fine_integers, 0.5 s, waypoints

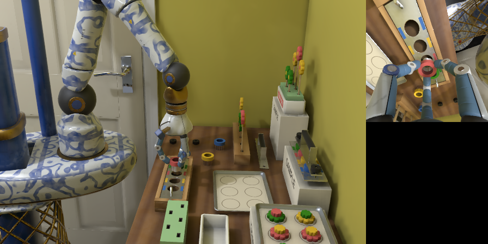R 333 -163 81, -1 1 -100, -35 94 1, 33, tips 0 -24 146, 21 12 146, -22 12 146. Base. Camera 155 -1160 608, 18 91 -38, 98 -20 0
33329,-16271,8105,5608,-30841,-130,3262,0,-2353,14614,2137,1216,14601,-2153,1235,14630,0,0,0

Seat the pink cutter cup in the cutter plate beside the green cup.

33346,-16338,7759,5607,-30859,-136,1813,0,-1637,14366,1207,760,14255,-1121,600,14196,27,15,-4
